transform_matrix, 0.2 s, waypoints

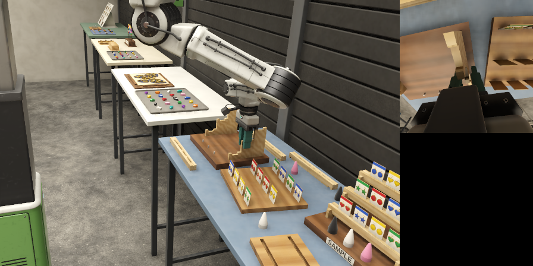R 713 129 85, 0 0 -100, 0 -100 0, 24. Base. Camera 50 -1043 671, 35 86 -38, 93 -36 5
matrix: 1.000 -0.004 -0.001 0.713 -0.004 -1.000 -0.004 0.129 -0.001 0.004 -1.000 0.085; gripper: 0.024
base: 0.000 0.000 0.000

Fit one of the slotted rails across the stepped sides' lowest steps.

matrix: 1.000 -0.004 0.000 0.713 -0.004 -1.000 -0.005 0.129 0.000 0.005 -1.000 0.100
